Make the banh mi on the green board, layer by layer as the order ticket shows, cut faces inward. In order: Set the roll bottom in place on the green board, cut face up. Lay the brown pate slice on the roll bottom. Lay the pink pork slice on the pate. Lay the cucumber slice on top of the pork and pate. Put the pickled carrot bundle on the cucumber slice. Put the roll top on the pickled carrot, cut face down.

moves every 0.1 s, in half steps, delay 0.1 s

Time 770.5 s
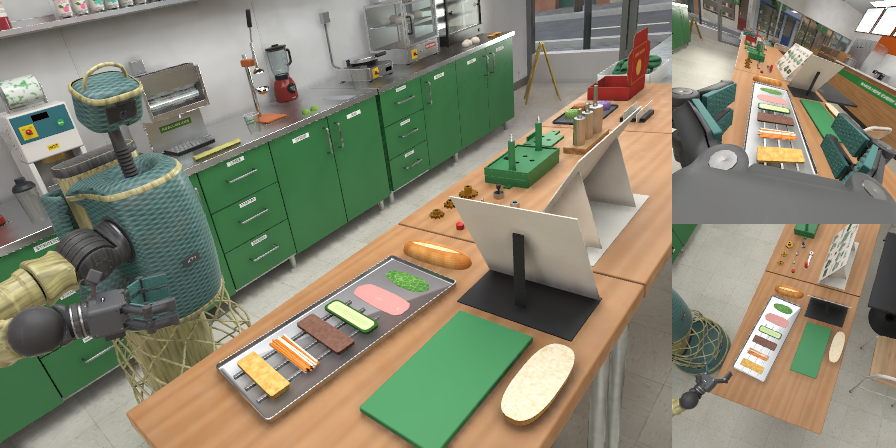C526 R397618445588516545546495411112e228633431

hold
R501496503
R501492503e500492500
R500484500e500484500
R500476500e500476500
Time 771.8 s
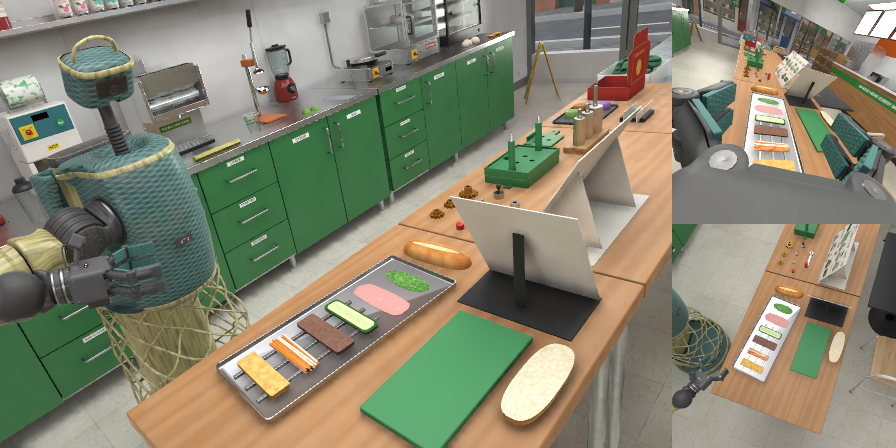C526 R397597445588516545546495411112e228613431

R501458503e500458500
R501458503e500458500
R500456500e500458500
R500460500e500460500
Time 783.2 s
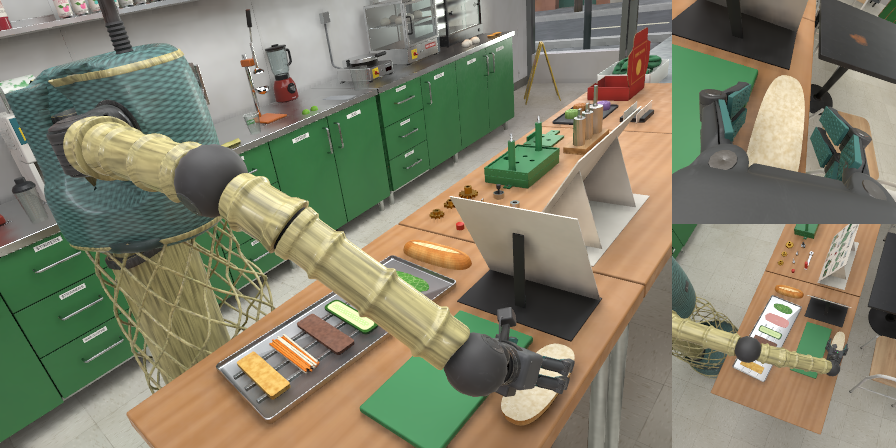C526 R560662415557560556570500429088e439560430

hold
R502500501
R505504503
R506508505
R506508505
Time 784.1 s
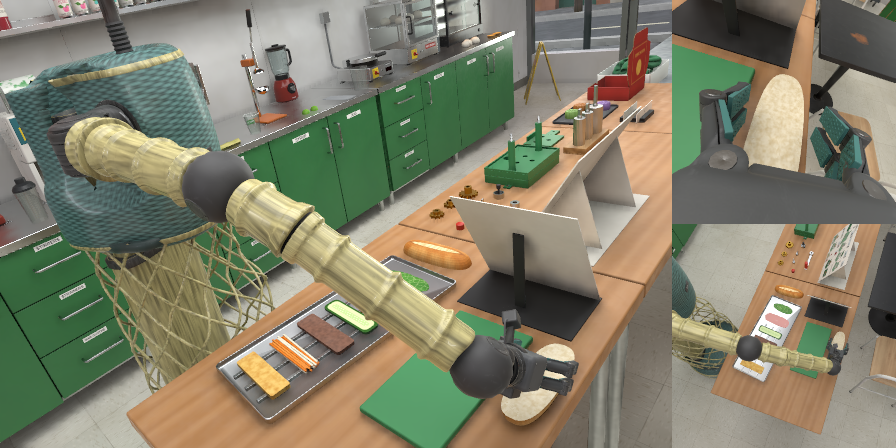C526 R562665416557560556570500429088e440565433

R505506503
R504508502
R502510501
R501512503
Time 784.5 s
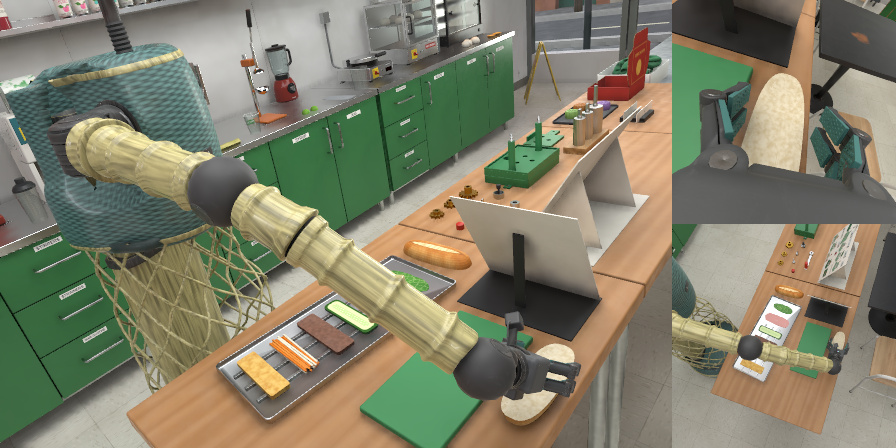C526 R563667416557560556570500429088e441568434

R501510503
R499510502
R500510500
R500510500
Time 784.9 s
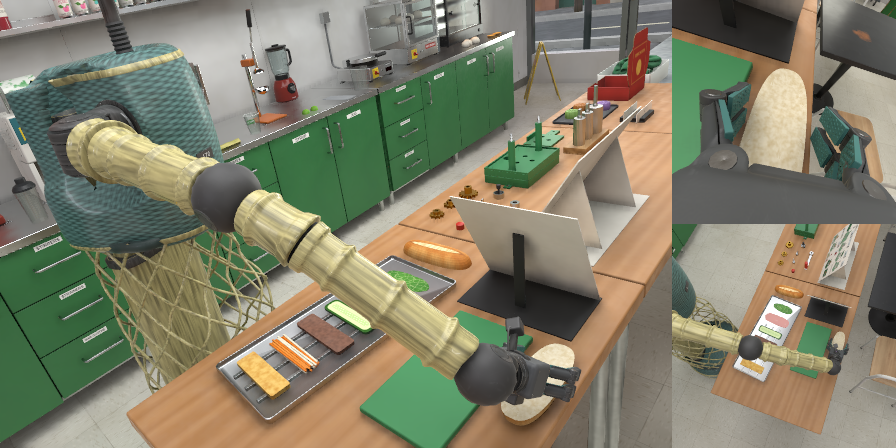C526 R563669417557560556570500429088e441571434

R499510502
R499510502
R499510502
R499498502
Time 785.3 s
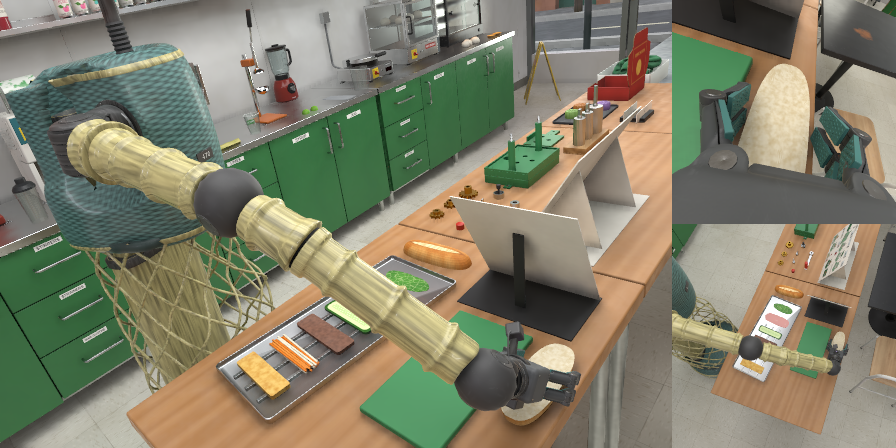C526 R563671417557560556570500429088e441573435

hold
hold
hold
hold
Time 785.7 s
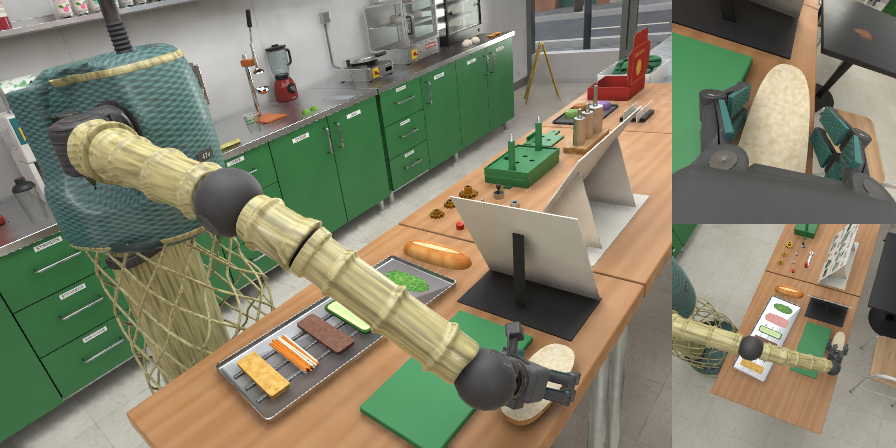C526 R563671417557560556570500429088e441572435

hold
R497494496
R494490495500500500473
hold
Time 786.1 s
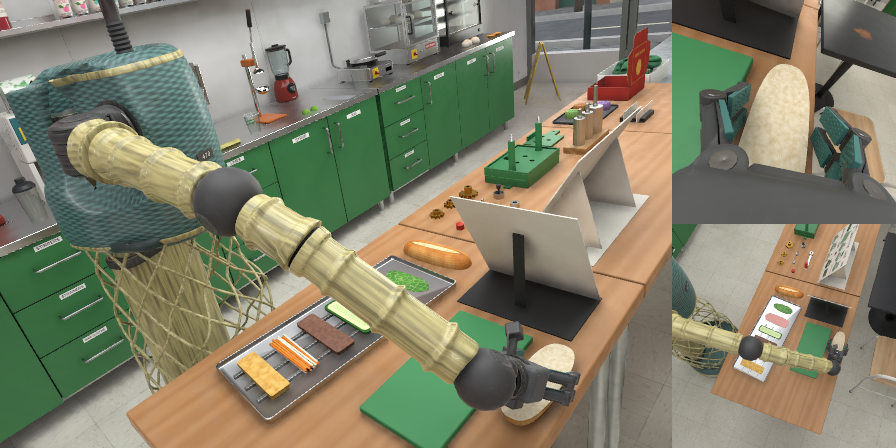C526 R562670416557560556570500429084e441571434

hold
hold
R500500500
hold
hold
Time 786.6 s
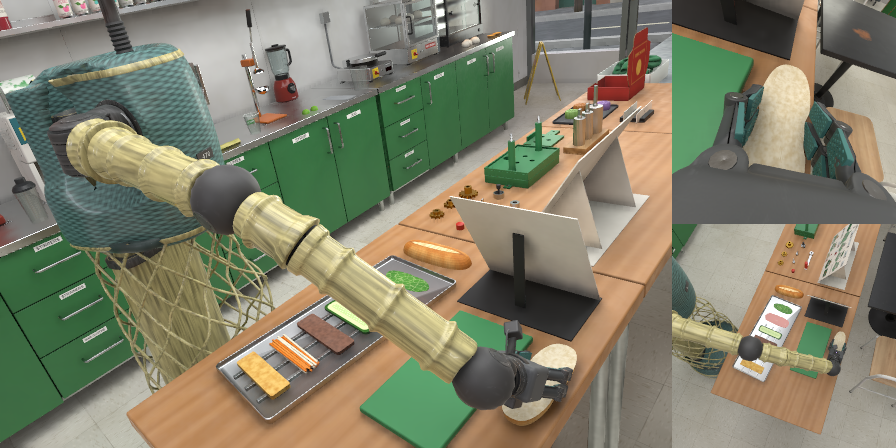C526 R562669416557560556570500429061e441570434

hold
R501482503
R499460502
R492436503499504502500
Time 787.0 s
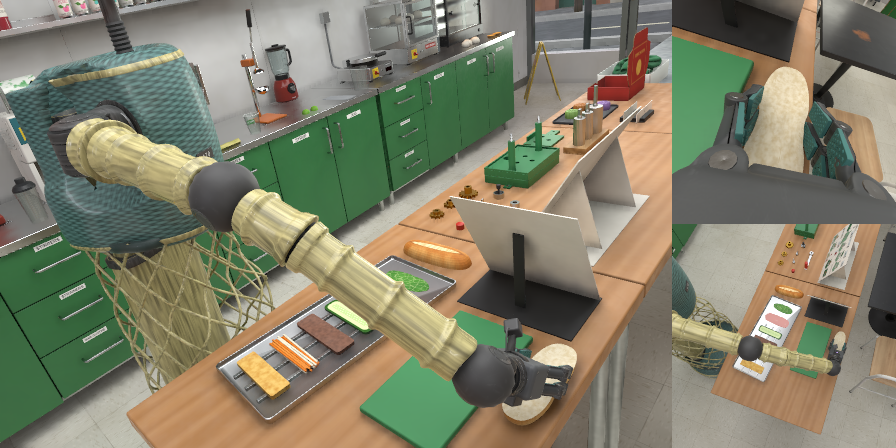C526 R562665416557560556570500429061e440566433

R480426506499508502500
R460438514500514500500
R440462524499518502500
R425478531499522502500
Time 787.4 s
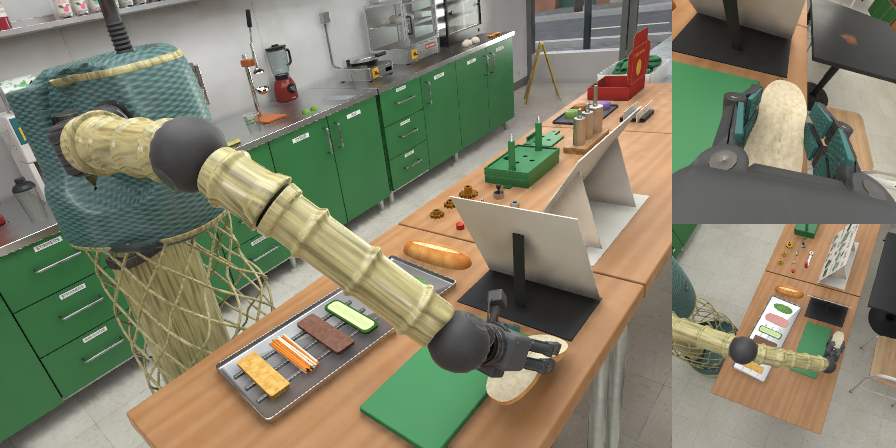C526 R554653419562561549562500422061e431541424

R417488534499524502500
R411498538499526502500
R410502539501526503500
R421512536500522504500
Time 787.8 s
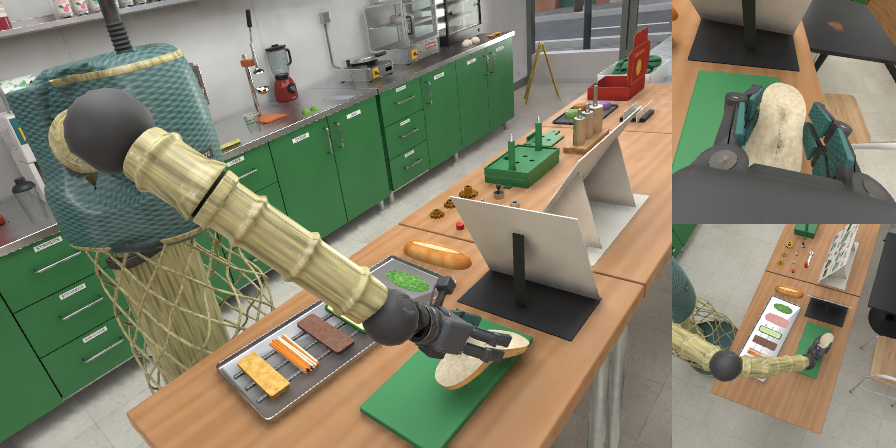C526 R535652426570562535545500410061e409530409

R441526527499516502500
R465532519499510502500
R483530507502506501500
R496518503
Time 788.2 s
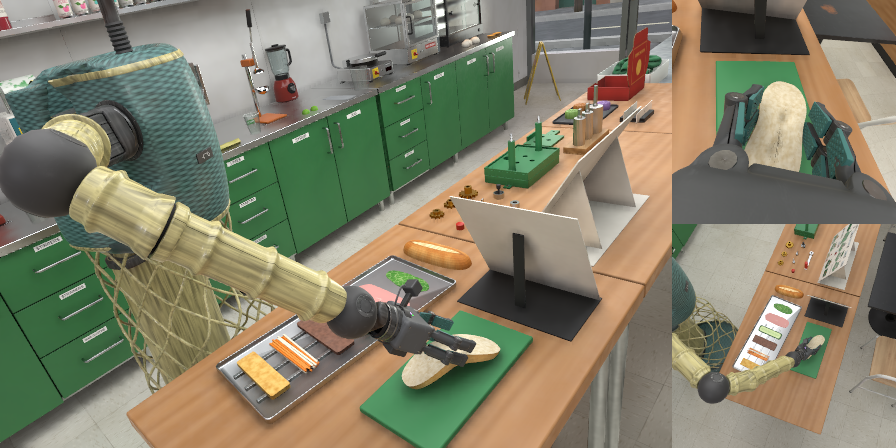C526 R526659430572563528535500406061e396540401

R499508502500500500500
hold
R499498502
hold
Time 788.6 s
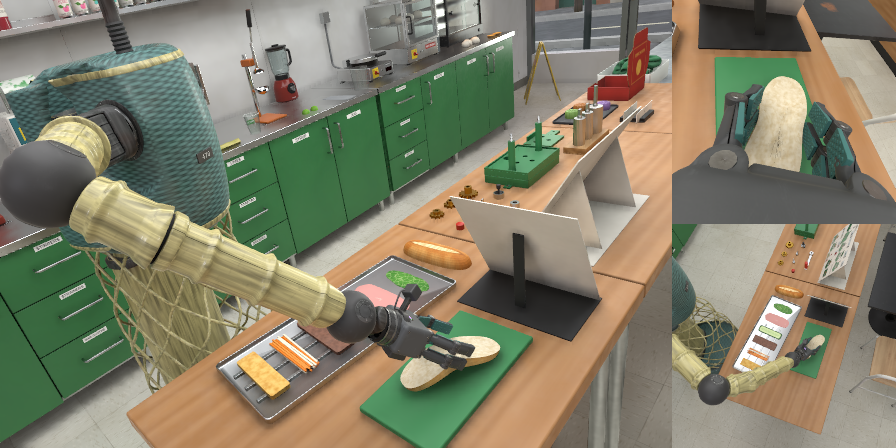C526 R525659430572563528536500407061e395541400

hold
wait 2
R499504502
R500508500
R500510500
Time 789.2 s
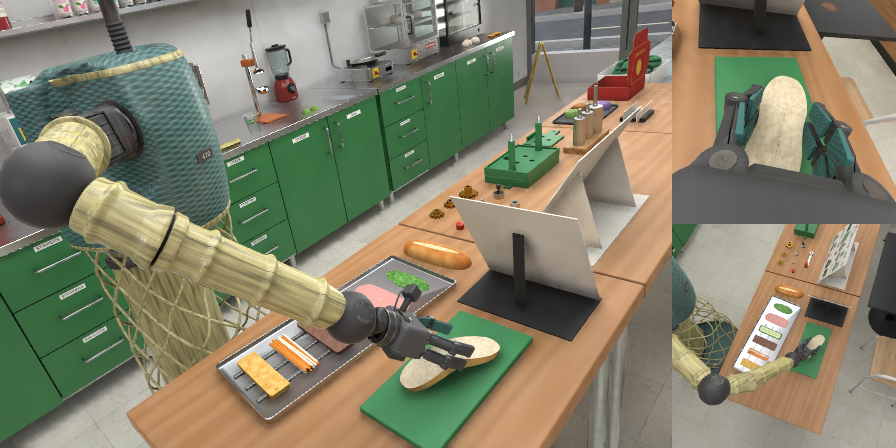C526 R525660430572563528536500407061e395542400

R502508501
R499508502
R499508502
R499510502
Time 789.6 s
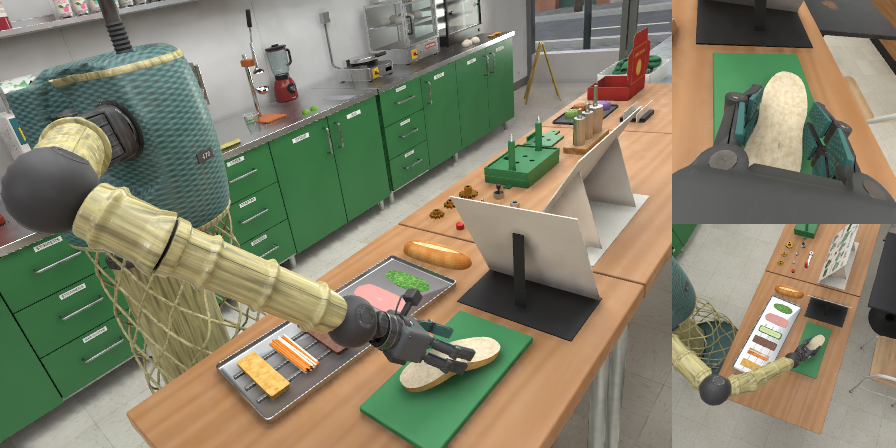C526 R525662430572563528536500407061e396544400

R502510501
R500508500
R499508502
R499510502
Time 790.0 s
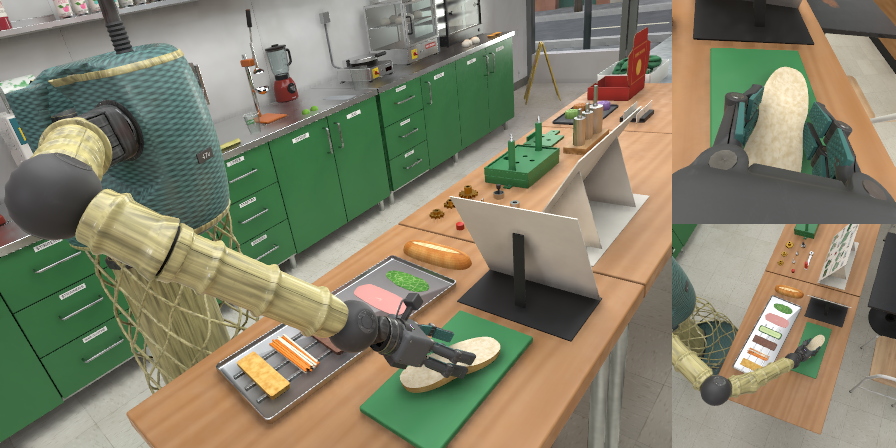C526 R526665430572563528536500407061e396546400

R499510502
R499510502
R500510500
R499500502
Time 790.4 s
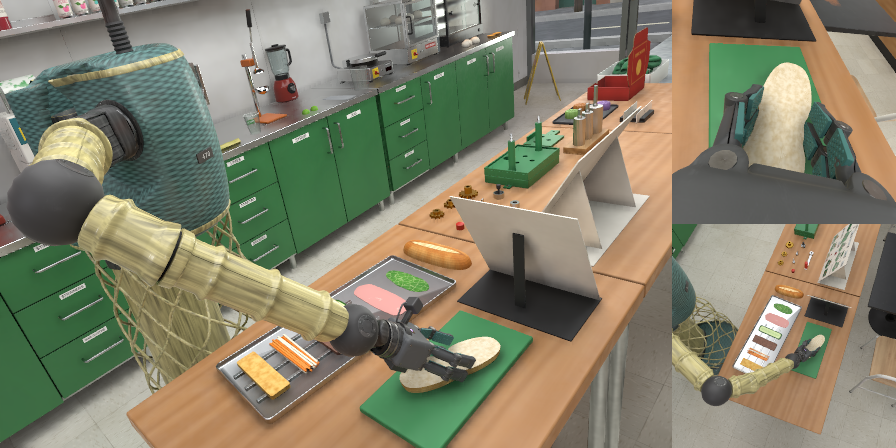C526 R525667430572563528536500407061e396548400

R501496503
R502498501
hold
hold
hold
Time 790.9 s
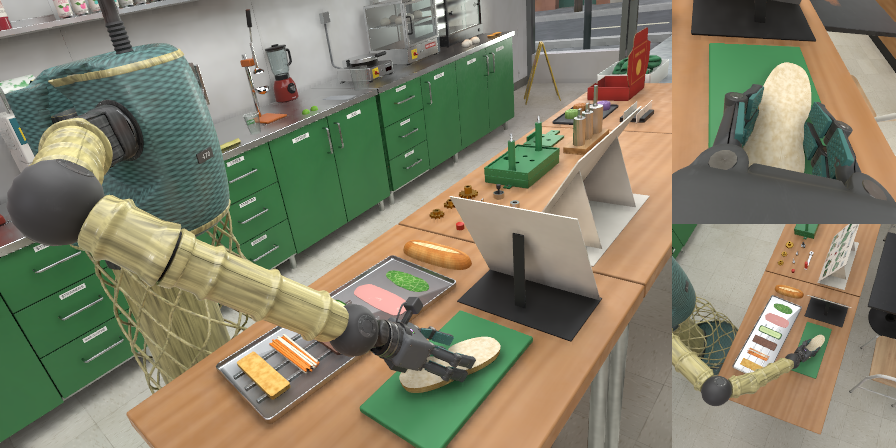C526 R525666430572563528536500407061e396548400

R501500503500500500528
hold
R500498500
hold
hold
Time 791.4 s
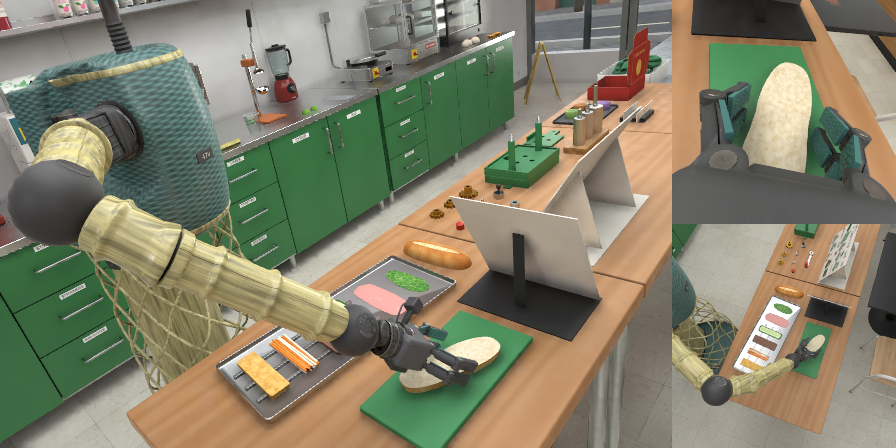C526 R525666430572563528536500407089e396548400

hold
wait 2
R496478505
R489460510500504500476
R474460518500514500500
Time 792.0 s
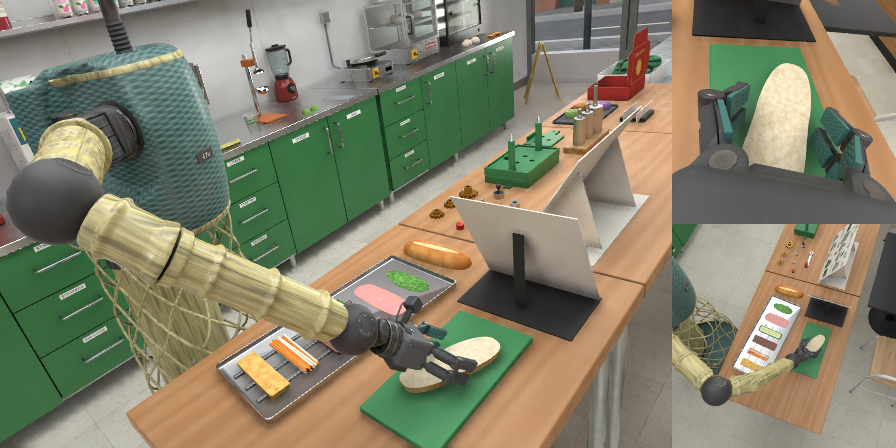C526 R524662431573563527534500406089e393545399

R460468528502522501500e392578457
R450474525501526503500
R449478529499530502500e408578479
R445484536500532500500
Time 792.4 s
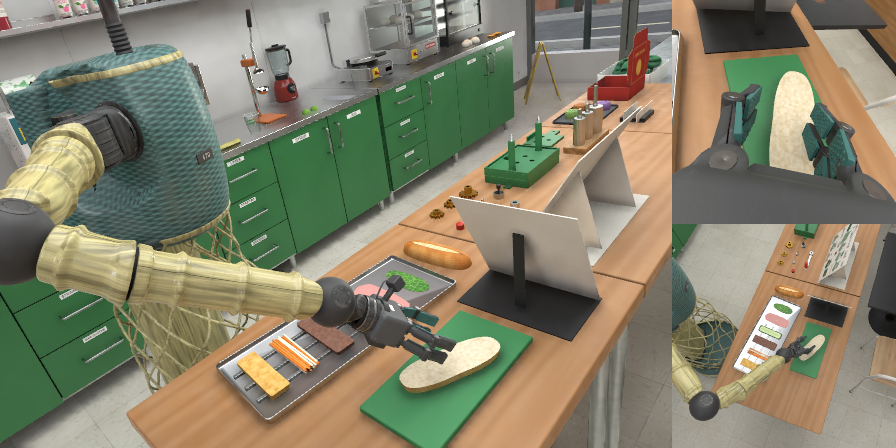C526 R516657436575565515518501402065e371562392

R444488540500534500500
R442494539500534500500
R442498539500534500500
R442502539501536503500
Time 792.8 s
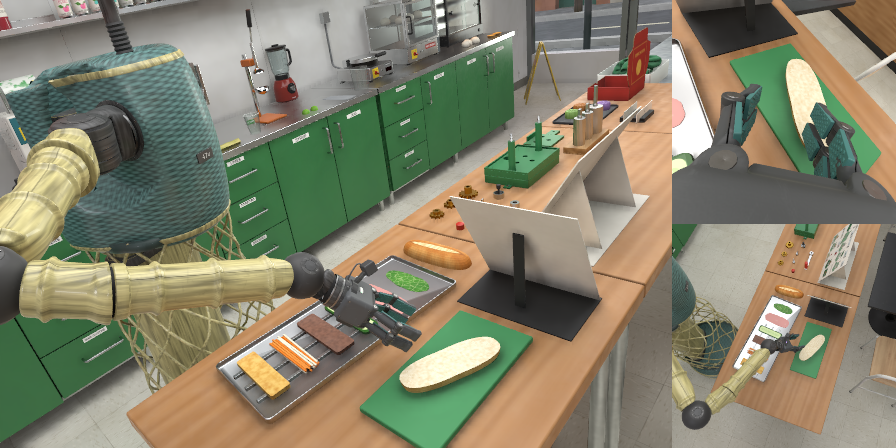C526 R503654444576565495492501400065e361573391

R444502540501536503500
R444502542499536502500
R443504541499536502500
R441508541501536503500e520536509
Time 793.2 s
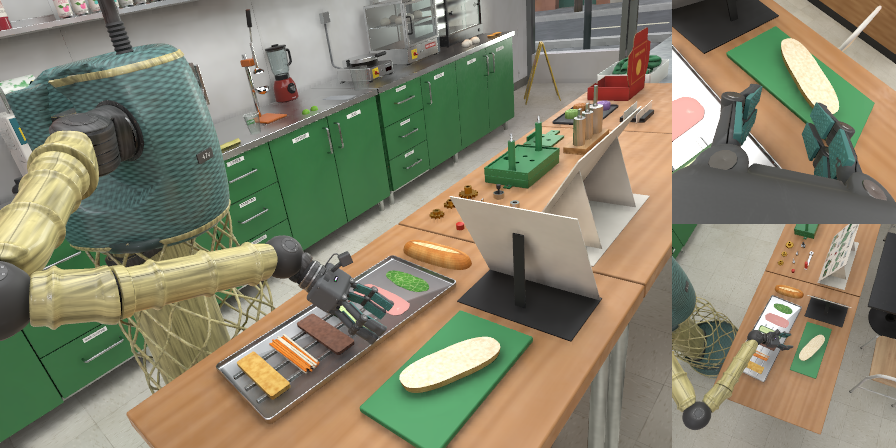C526 R490654452571566474465501406065e362579392

R441508541501536503500
R440510542500536504500
R437514543500536504500
R439518544500534504500
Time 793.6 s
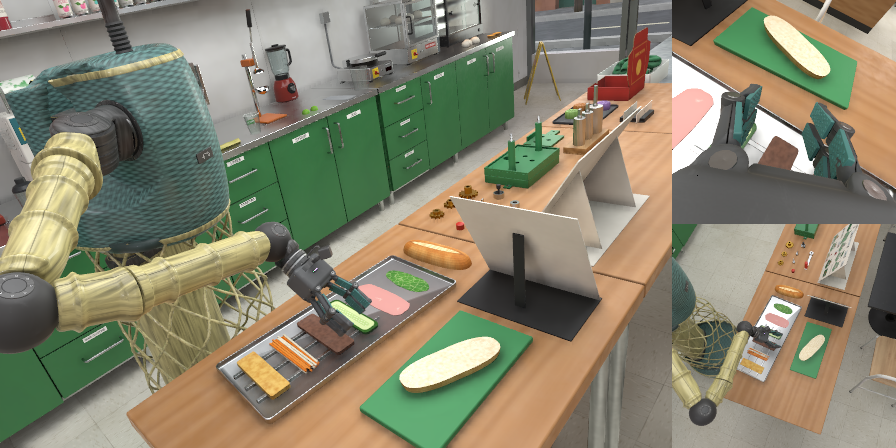C526 R476655460560567457441501420065e368587395

R443522541500532504500
R448526535498528504500
R466528526499518502500
R481526517501508503500e509530513
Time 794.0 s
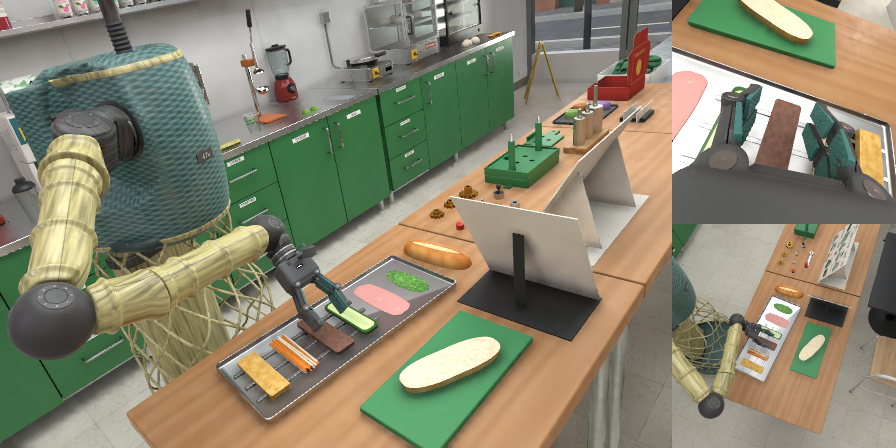C526 R464660469548568444424501436065e375595399

R491514509e505516509
R496506503499502502500
hold
hold
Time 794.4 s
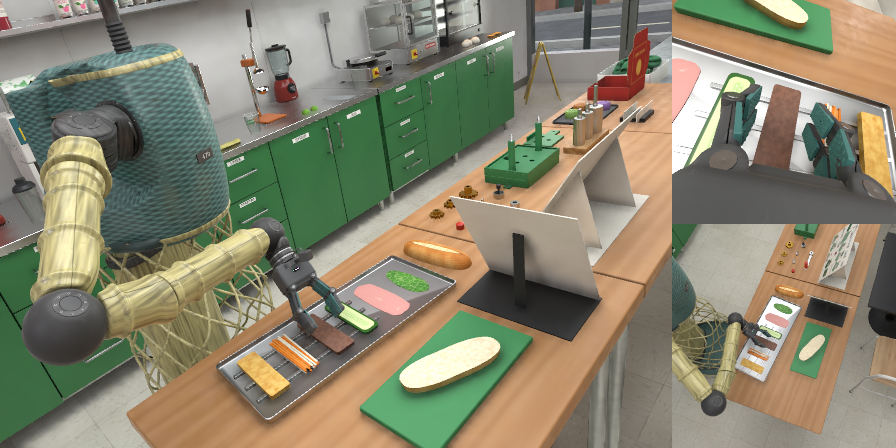C526 R462662470546568443422500437065e376598400

hold
hold
R499502502500498500500
R496506505
R494508504
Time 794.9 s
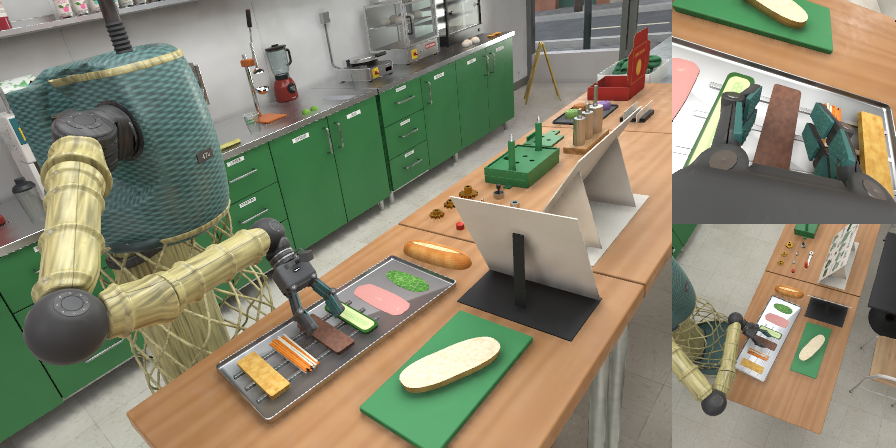C526 R462663470546568444423500436065e376598400

R496508505
R496510503500498500500
R498510504
R499510502
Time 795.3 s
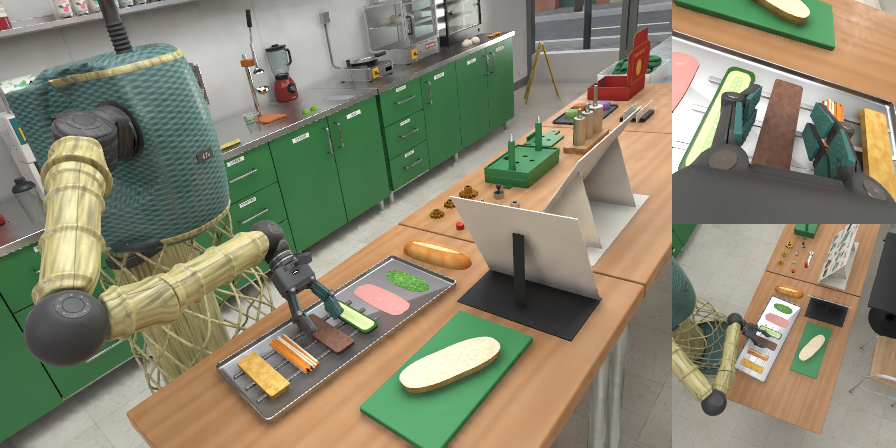C526 R461665470547568444423500436065e375599401

R499512502
R499512502
R500510500
R499504502
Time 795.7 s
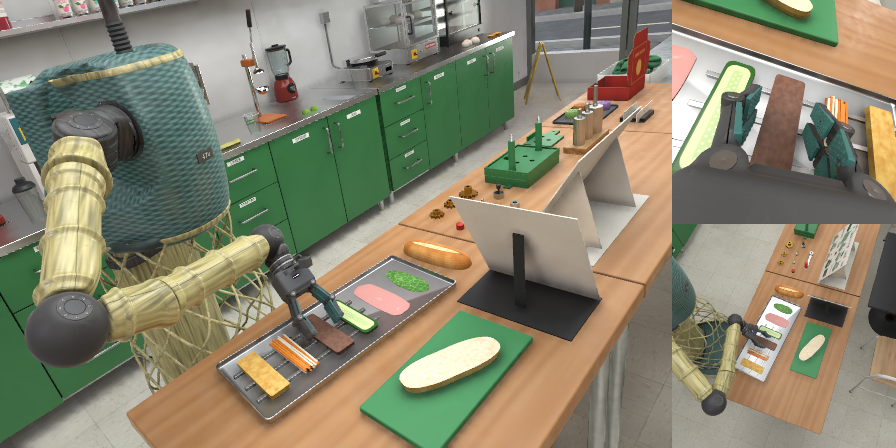C526 R461667471547568444423500436065e375600401

R498498504
R498496504500500500480
hold
hold
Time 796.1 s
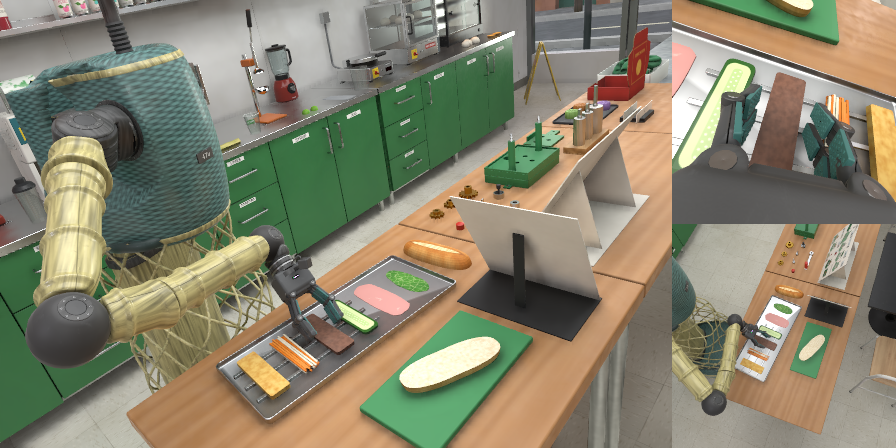C526 R461667471547568444423500436062e375600401

hold
hold
hold
R503478499
R506454496
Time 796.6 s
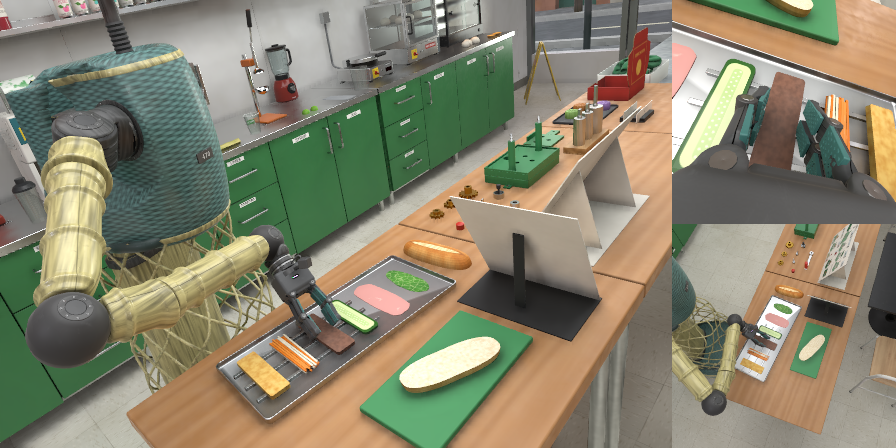C526 R461667471547568444423500436046e376599401

R519436489502490501500
R534428479500480500500
R550438469500470500500e463442476
R560456462500464500500
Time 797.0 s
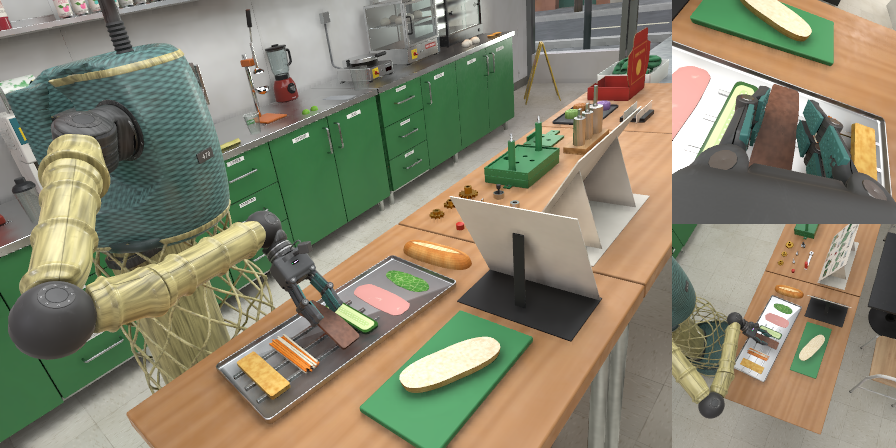C526 R467653467553568449431500428046e371588396

R564472458500464500500
R566482458502462501500
R565490460502462501500
R564494459500462500500
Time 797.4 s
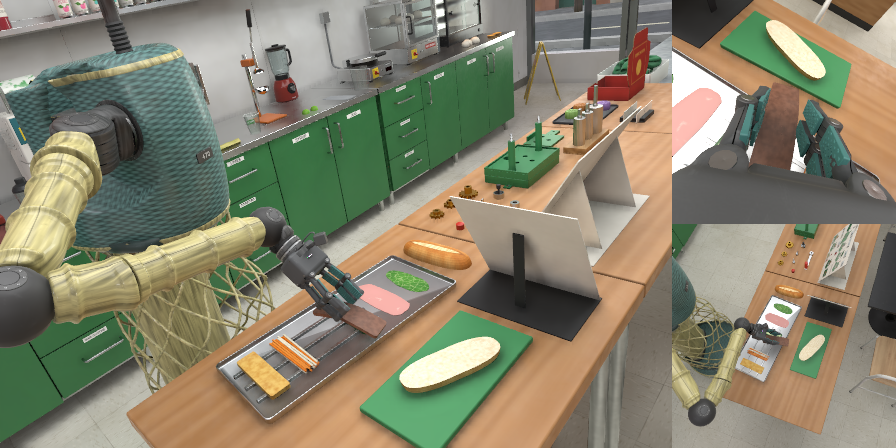C526 R481647458564569466453500412046e363577392

R564496459500462500500
R564498459502462501500e481474493
R564500459502462501500e491478496
R564502459500462500500e502474496
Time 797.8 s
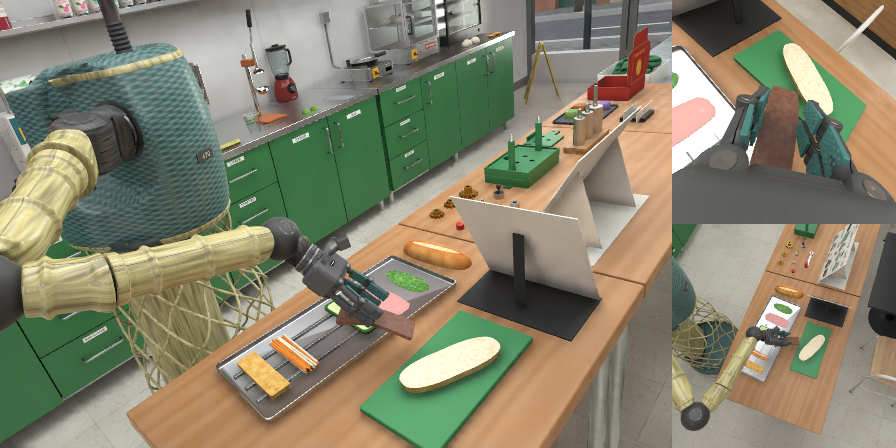C526 R495647449570570486480500402046e360571391

R564502459500462500500e516468499
R564504459500462500500e526466501
R563506461502464501500
R559508464502468501500
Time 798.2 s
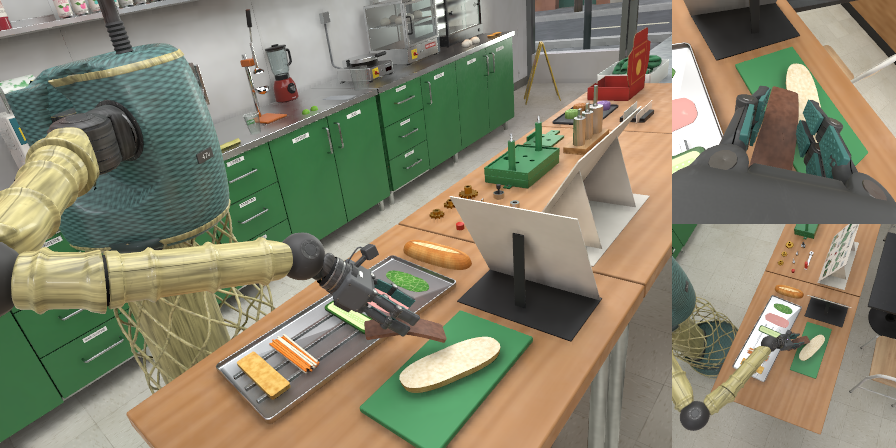C526 R511647439571570509512500401046e366563391

R551510467500472500500
R543510470500478500500e549466510
R539510474500482500500e538496509
R533512478500484500500e523520507
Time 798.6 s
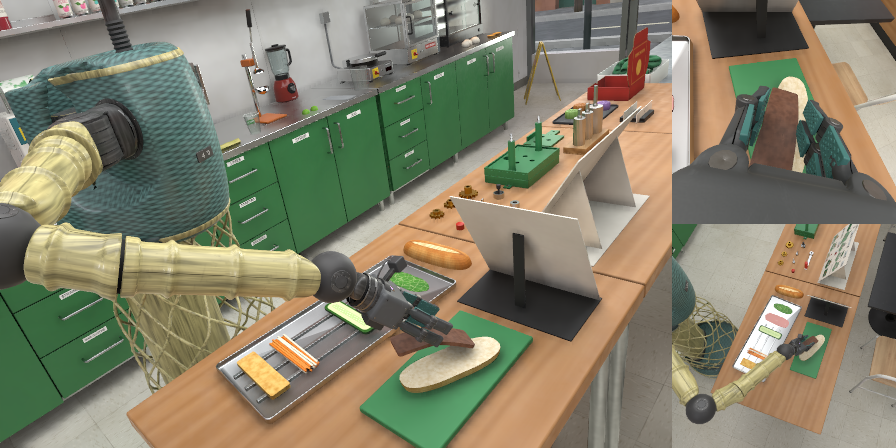C526 R520650433569570520528501404046e376557393

R526518483500488500500
R516516490498492499500
R507508499
hold
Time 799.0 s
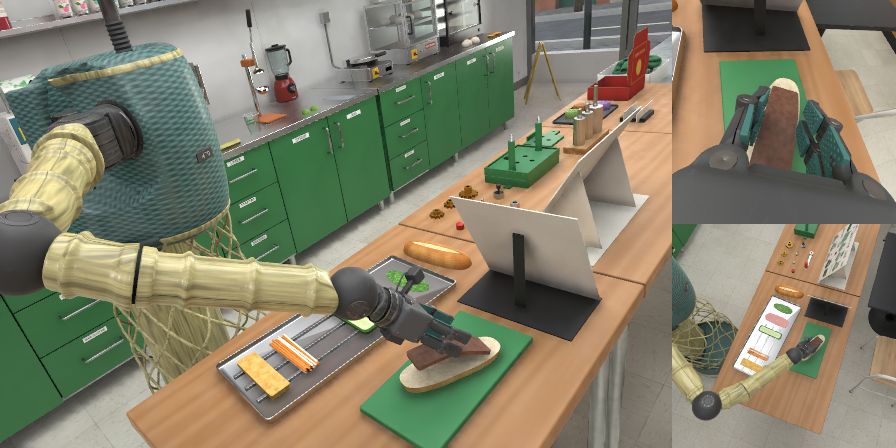C526 R525653430567570526536500407046e379561394

R499498502
hold
hold
hold
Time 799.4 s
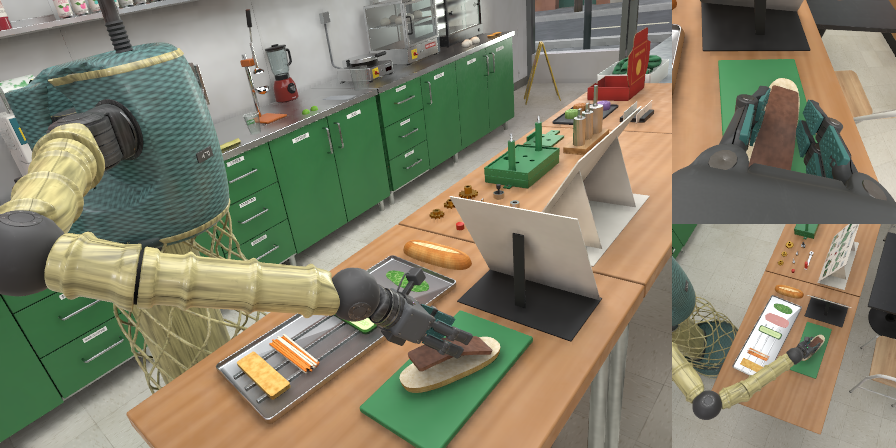C526 R525653430567570526536500407046e379561394

R499512502
R498524504
R498526504
R499522502
